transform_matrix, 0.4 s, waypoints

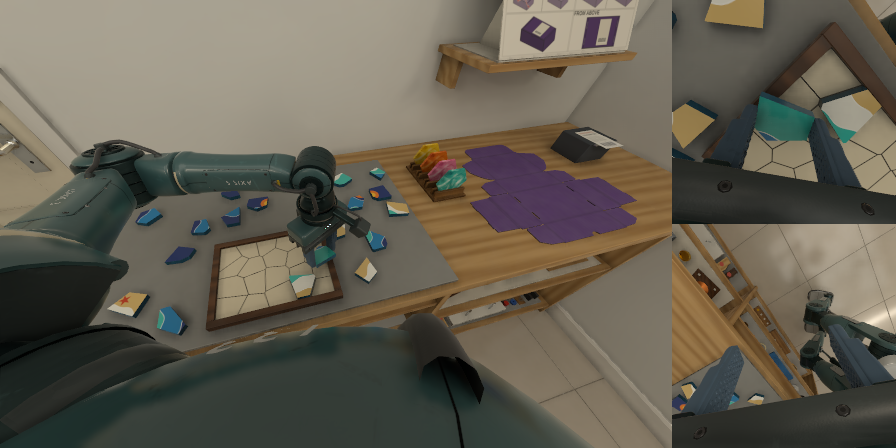R 311 -345 337, -1 0 -100, -96 -27 1, 80. L 367 152 67, 0 0 -100, -91 41 0, 49. Base. Head 19 48. Camera 104 26 484, 63 22 -74, 33 -94 0
right matrix: 0.272 -0.962 -0.012 0.311 -0.962 -0.272 0.001 -0.345 -0.004 0.012 -1.000 0.337; gripper: 0.080
left matrix: -0.415 -0.910 0.000 0.367 -0.910 0.415 0.000 0.152 0.001 0.000 -1.000 0.067; gripper: 0.049
base: 0.000 0.000 0.000
head: 0.335 0.839

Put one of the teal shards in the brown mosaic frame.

right matrix: 0.272 -0.962 -0.012 0.311 -0.962 -0.272 0.000 -0.345 -0.003 0.012 -1.000 0.337
left matrix: -0.804 -0.595 0.003 0.339 -0.595 0.804 -0.003 0.187 0.000 -0.004 -1.000 0.062; gripper: 0.040
head: 0.334 0.838
